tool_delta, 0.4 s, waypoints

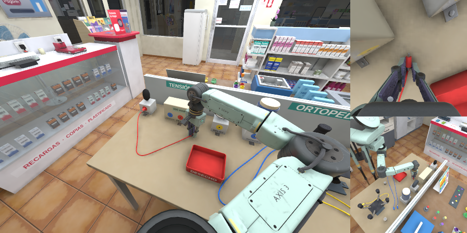R 96 498 450, 1 100 1, 65 0 -76, 13. Base. Camera 518, 0 64 76, 100 0 0

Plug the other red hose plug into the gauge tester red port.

R499501491500500501487 B500500500
